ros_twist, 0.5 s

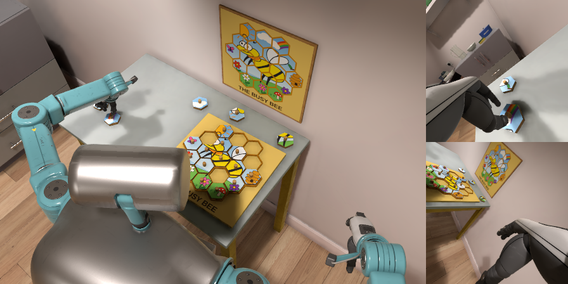R 379 -403 192, 0 0 -100, 97 26 0, 96, tips 15 -12 123, 21 106 124, 4 106 125. L 545 531 55, 0 1 -100, 0 -100 -1, 12, tips 15 -28 124, 15 -67 125, 7 -43 74. Base. Camera -67 -317 1104, 50 32 -80, 48 -88 -5

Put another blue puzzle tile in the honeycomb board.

right_twist: {linear: {x: 0.000, y: 0.000, z: 0.000}, angular: {x: 0.00, y: 0.00, z: 0.00}}
right_gripper: {position: 0.096}
right_thumb: {thumb_x: 0.000, thumb_y: 0.000, thumb_z: 0.000}
right_index: {index_x: 0.000, index_y: 0.000, index_z: 0.000}
right_middle: {middle_x: 0.000, middle_y: 0.000, middle_z: 0.000}
left_twist: {linear: {x: 0.000, y: -0.001, z: -0.004}, angular: {x: 0.00, y: 0.00, z: 0.01}}
left_gripper: {position: 0.012}
left_thumb: {thumb_x: 0.000, thumb_y: 0.000, thumb_z: 0.000}
left_index: {index_x: 0.000, index_y: 0.000, index_z: 0.000}
left_middle: {middle_x: 0.000, middle_y: 0.000, middle_z: 0.000}
cmd_vel: {linear: {x: 0.000, y: 0.000}, angular: {z: 0.000}}
